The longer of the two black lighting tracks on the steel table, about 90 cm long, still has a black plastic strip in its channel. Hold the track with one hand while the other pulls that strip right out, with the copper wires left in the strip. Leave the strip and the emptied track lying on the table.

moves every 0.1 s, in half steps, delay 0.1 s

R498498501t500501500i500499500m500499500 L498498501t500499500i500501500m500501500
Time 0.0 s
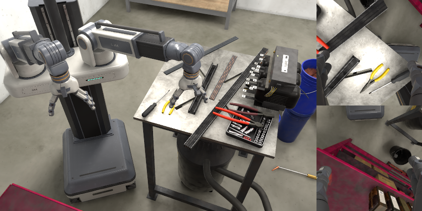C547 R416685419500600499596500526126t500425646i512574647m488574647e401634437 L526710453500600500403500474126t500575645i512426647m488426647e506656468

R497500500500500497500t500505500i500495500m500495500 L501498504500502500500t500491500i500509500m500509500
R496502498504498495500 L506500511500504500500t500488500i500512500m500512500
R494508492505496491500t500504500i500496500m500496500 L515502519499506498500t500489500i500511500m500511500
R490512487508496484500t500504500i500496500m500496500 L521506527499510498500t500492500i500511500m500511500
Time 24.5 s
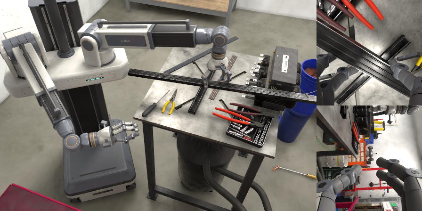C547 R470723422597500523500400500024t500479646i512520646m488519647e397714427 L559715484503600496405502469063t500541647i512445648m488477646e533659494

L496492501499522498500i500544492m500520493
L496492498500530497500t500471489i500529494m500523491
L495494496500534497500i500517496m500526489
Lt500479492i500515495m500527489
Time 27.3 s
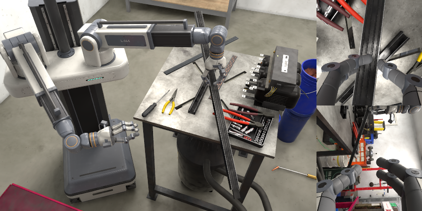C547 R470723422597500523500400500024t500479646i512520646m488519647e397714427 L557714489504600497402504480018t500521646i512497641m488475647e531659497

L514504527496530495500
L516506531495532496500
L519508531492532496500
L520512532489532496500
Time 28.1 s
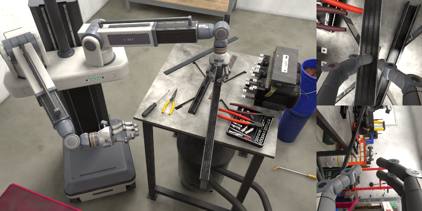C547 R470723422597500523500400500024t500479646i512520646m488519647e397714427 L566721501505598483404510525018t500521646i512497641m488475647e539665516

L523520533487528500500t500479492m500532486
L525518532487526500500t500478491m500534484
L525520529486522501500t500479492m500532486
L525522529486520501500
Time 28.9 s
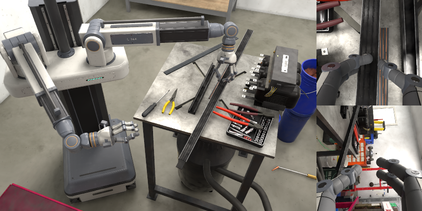C547 R470723422597500523500400500024t500479646i512520646m488519647e397714427 L577731512497593464416517551018t500522646i512497641m488476646e554677534

L519522515490502500500
L517520512490500500500
L516518511490500500500
L513518507491500502500
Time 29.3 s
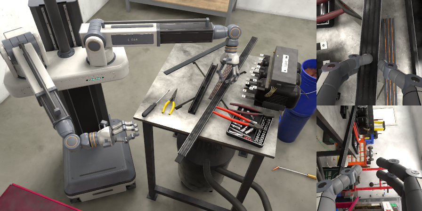C547 R470723422597500523500400500024t500479646i512520646m488519647e397714427 L580736514495591458416519551018t500522646i512497641m488476646e558681538

L510516503493500501500
L507516499493500501500
L506514498493500501500
L505512496493498501500
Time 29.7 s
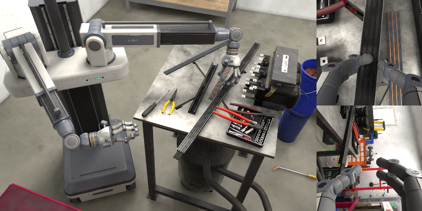C547 R470723422597500523500400500024t500479646i512520646m488519647e397714427 L583740515494588453417521551018t500522646i512497641m488476646e561686541

L505510496496498501500
L503508498497498502500
L502506499
L500502500498500501500
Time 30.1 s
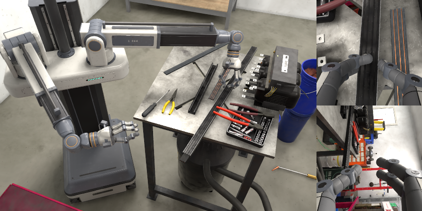C547 R470723422597500523500400500024t500479646i512520646m488519647e397714427 L585744514493586450416522550018t500522646i512497641m488476646e564691542

L500498500497500500500
L500502500t500489497m500517495
Lt500500501m500501500
L499500498t500502500i500498500m500499500
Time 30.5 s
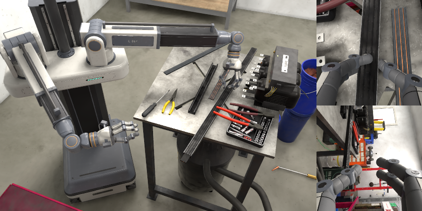C547 R470723422597500523500400500024t500479646i512520646m488519647e397714427 L585744514493585449416522549018t500522646i512497641m488476646e564691543

Lt500503500i500497501m500498500
Lt500504499i500495500m500497499
Lt500507500i500484503m500493500
Lt500511499i500476504m500491500
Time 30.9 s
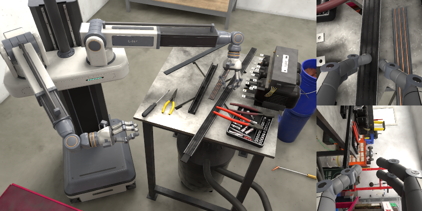C547 R470723422597500523500400500024t500479646i512520646m488519647e397714427 L585745514493585449416522549024t500525646i512495641m488473647e564691543

Lt500512499i500479504m500495500
Lt500511499i500487503m500501500
Lt500508500i500494502m500502500
Li500497501m500502500
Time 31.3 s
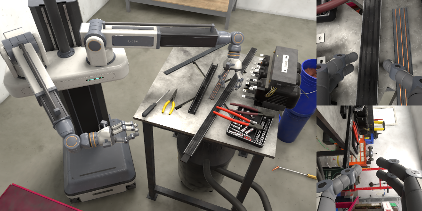C547 R470723422597500523500400500024t500479646i512520646m488519647e397714427 L585744513493585449416522549047t500533644i512472645m488467647e564691543

hold
Lt500504501
Lt500503502i500499500
L497492502
L496478501t500502502
L496468498502500499500
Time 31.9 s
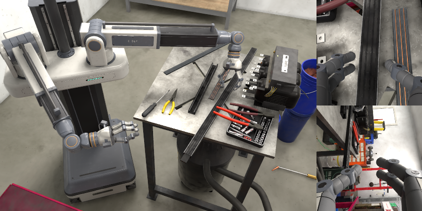C547 R470723422597500523500400500024t500479646i512520646m488519647e397714427 L585744514493586449416522549051t500536646i512469646m488468647e564691543

L494466495506502498500t500497500
L488470491514502495500t500496499
L485474487521502488500
L481478482529502485500
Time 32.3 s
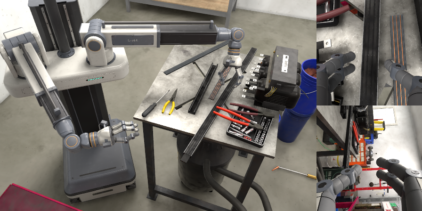C547 R470723422597500523500400500024t500479646i512520646m488519647e397714427 L584738513495589454417521551048t500534646i512469646m488468647e563685540

L480482480533502484500
L481480479535502483500
L480482480535500483500
L481484482532500485500
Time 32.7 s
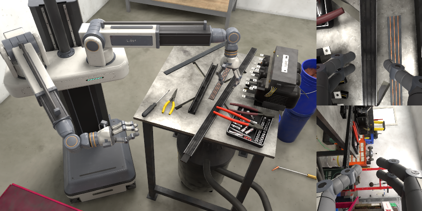C547 R470723422597500523500400500024t500479646i512520646m488519647e397714427 L580735509506598479420518557047t500533645i512469646m488468647e551677523

L483486485524502489500
L490490490515502493500
L494494495508500497500
L497496500
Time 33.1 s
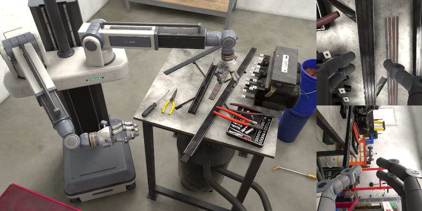C547 R470723422597500523500400500024t500479646i512520646m488519647e397714427 L578733507511599491421515560047t500533645i512469646m488468647e546675515

hold
hold
L500506497501496502500t500498500i500501500m500502500
L504518495505492506500t500494499i500504499m500505499
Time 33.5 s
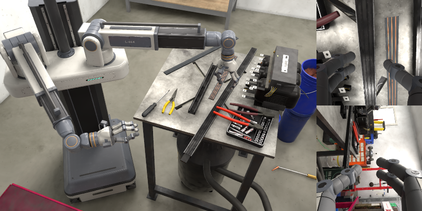C547 R470723422597500523500400500024t500479646i512520646m488519647e397714427 L578734507511599491420514559047t500533645i512469646m488468647e547675515

L507530492509486511500t500498500i500502500m500502500
L509538493508484514500t500494499i500505499m500505499
L508536494506488511500t500501500i500499500m500499500
L503530498504492505500
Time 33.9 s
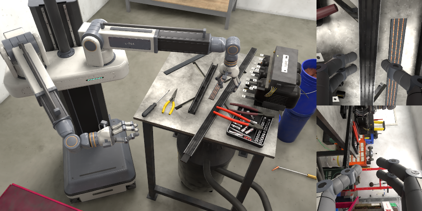C547 R470723422597500523500400500024t500479646i512520646m488519647e397714427 L580741505504600497414505552038t500528645i512473646m488473646e553681510

L499524498i500498501
L497520500t500497501i500503501m500504501
L497514500
L498506501t500496500i500505500m500505500
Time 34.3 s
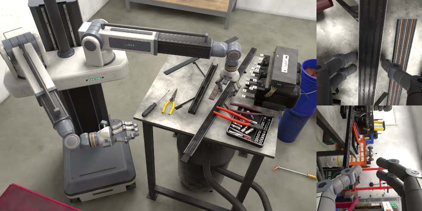C547 R470723422597500523500400500024t500479646i512520646m488519647e397714427 L580746505503600498414504550039t500528645i512472647m488472647e554684510

L498502501t500495500i500505500m500506500
Lt500495500i500505500m500501500
Lt500495500i500500499
L498502501t500495499i500504499m500505499
Lt500486495i500512497m500514496
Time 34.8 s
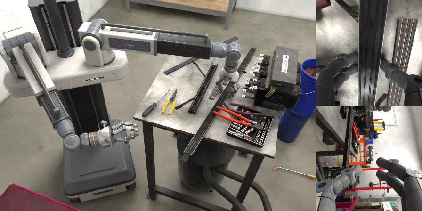C547 R470723422597500523500400500024t500479646i512520646m488519647e397714427 L580746505503600498414503550032t500524646i512476647m488476647e554685510

Lt500477491i500520494m500521493
L497500502500506500500t500475489i500520493m500521492
L495498504500510500500t500475489i500520493m500522492
L494496505499514498500
L492494506499516498500i500521493m500521493
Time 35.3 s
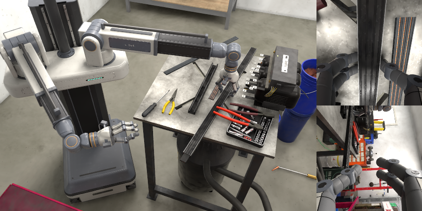C547 R470723422597500523500400500024t500479646i512520646m488519647e397714427 L580746505503600498416503555029t500523645i512477646m488478646e553685510

L492490506500518500500
L492486506500516500500
L488474507500510500500
L483462511500506500500
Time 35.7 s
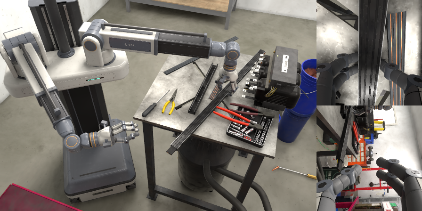C547 R470723422597500523500400500024t500479646i512520646m488519647e397714427 L578745506503600498422503563029t500523645i512477647m488477647e552684511

L478450514
L475446520500504500500
L468444525
L461444528498502501500
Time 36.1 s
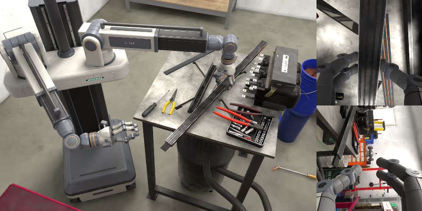C547 R470723422597500523500400500024t500479646i512520646m488519647e397714427 L575737509503600498424503565029t500523645i512477647m488477647e548678513

L456442532497502502500
L455442533497504502500
L458448530
L464456525498502501500
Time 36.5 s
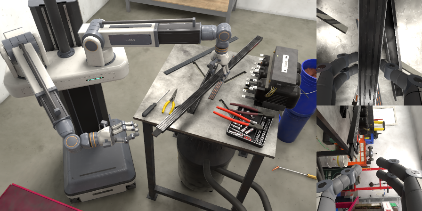C547 R470723422597500523500400500024t500479646i512520646m488519647e397714427 L565725516502600496425504566029t500523645i512477647m488477647e539668521

L473466518
L481474512500502500500
L488484507
hold
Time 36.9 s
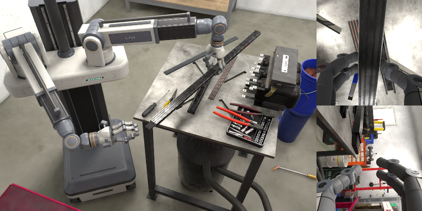C547 R470723422597500523500400500024t500479646i512520646m488519647e397714427 L561721519502600496426504567029t500523645i512477647m488477647e536664523

hold
hold
R501504504500502500500
R505512509500504500500
